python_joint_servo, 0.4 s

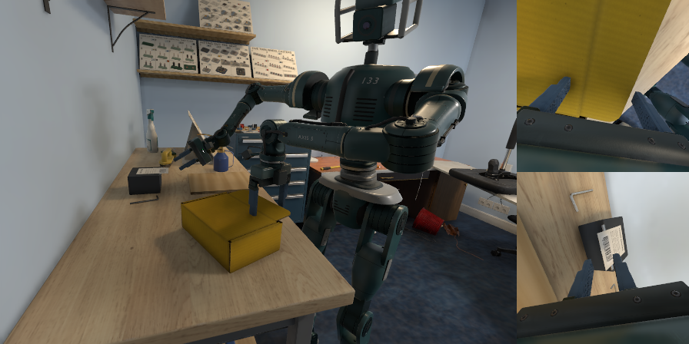R joints 26 92 -66 108 -21 -29 31, 461 -512 982, 85 -19 -48, 46 -17 87, 32. L joints 74 13 -89 95 74 -88 -5, 405 -18 971, 2 -1 -100, -100 -4 -2, 98. Torso joints 499. Base. Camera 840 460 1267, -61 -74 -29, -78 62 5
right.servo_j([0.455, 1.606, -1.152, 1.893, -0.362, -0.513, 0.538])
right.gripper.move(0.032)
left.servo_j([1.299, 0.223, -1.561, 1.665, 1.287, -1.538, -0.084])
left.gripper.move(0.098)
torso.move(0.499)
base.move(0.000, 0.000, 0.000)

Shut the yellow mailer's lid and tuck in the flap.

right.servo_j([0.456, 1.606, -1.151, 1.894, -0.356, -0.513, 0.532])
left.servo_j([1.335, 0.220, -1.486, 1.567, 1.350, -1.598, 0.066])
left.gripper.move(0.045)
